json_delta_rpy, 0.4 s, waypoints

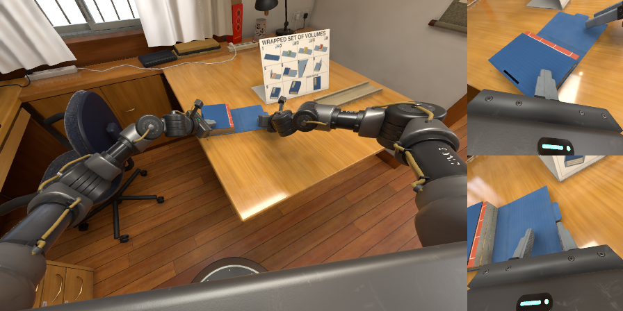R 733 -234 30, 82 7 -57, 2 -99 -10, 46. L 709 9 55, 62 -58 -53, -78 -55 -32, 0. Base. Camera 124 -11 543, 62 -8 -78, -13 -99 0

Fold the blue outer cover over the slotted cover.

{"right": {"position": {"x": 0.6, "y": 35.5, "z": 65.8}, "rotation": {"roll": 0.1, "pitch": 0.1, "yaw": 0.9}, "grip": 0.41}, "left": {"position": {"x": 0.5, "y": 0.7, "z": -8.2}, "rotation": {"roll": 0.6, "pitch": 0.7, "yaw": 0.0}}}
